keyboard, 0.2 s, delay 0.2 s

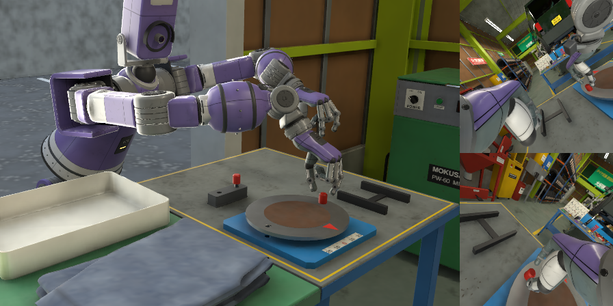R 224 429 1119, 2 100 -2, 86 -3 -51, 17, tips 15 24 125, 15 70 126, 6 43 73, -10 40 65. L 252 352 1337, 30 91 -28, -67 41 62, 0, tips 22 -44 80, 17 -49 125, 6 -44 75, -11 -71 121. Base. Camera 505, 0 30 96, 100 -1 0

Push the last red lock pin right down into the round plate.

R> a37 r3 w22 q1 x1
